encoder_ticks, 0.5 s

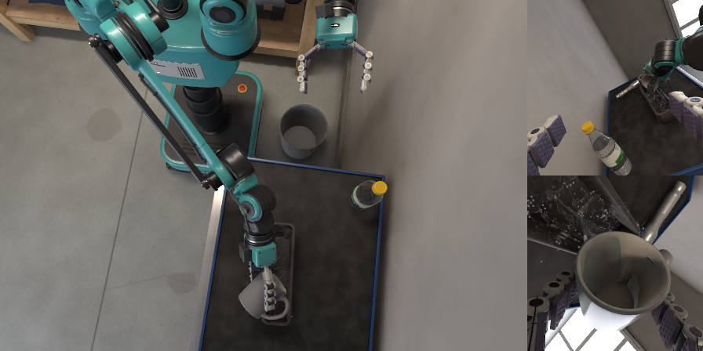R joints -46 66 122 -40 48 120, 724 366 106, 80 15 -58, 46 46 76, 75. L joints 93 -2 148 82 90 72, 270 457 323, 99 6 -14, 1 -95 -31, 116. Torso joints 296. Camera 616 357 1067, -19 -3 -98, -14 99 0
1525,2797,3434,1598,2595,3412,75,3110,2024,3727,2981,3073,2864,116,296

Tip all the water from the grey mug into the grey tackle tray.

1475,2849,3481,1354,2627,3473,66,3110,2024,3728,2982,3073,2864,116,296
